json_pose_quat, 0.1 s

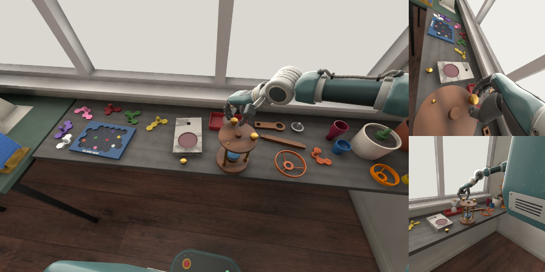R 558 -23 202, 1 1 -100, 58 81 1, 30, tips 15 24 124, 24 69 125, 6 69 125, -10 40 66, -21 39 60. Base. Camera 127 10 661, 59 11 -80, 18 -98 0
{"arm": {"position": [0.558, -0.023, 0.202], "rotation": [0.005, 0.307, 0.952, 0.005], "gripper": 0.030, "thumb": [0.015, 0.024, 0.124], "index": [0.024, 0.069, 0.125], "middle": [0.006, 0.069, 0.125], "ring": [-0.010, 0.040, 0.066], "little": [-0.021, 0.039, 0.060]}, "base": [0.000, 0.000, 0.000]}

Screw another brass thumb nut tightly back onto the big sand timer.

{"arm": {"position": [0.558, -0.022, 0.202], "rotation": [0.004, 0.189, 0.982, 0.006], "thumb": [0.014, 0.024, 0.124], "ring": [-0.010, 0.040, 0.065]}}
